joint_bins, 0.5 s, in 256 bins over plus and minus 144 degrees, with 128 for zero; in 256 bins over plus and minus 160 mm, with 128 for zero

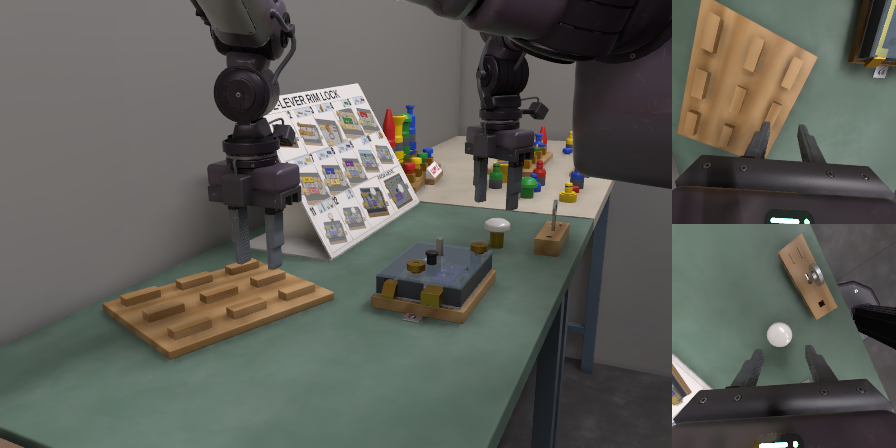R joints 112 42 -121 116 -68 8 77, 422 -171 941, 0 1 -100, -100 10 0, 60. L joints 113 59 -123 109 -74 7 69, 446 296 943, 0 -1 -100, -93 -37 0, 39. Torso joints 747. Base. Camera -214 708 1208, 74 -61 -28, -64 -77 -2

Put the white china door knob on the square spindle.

127 129 127 127 129 126 127 139 128 128 128 128 128 128 128 90 128 128 128 128
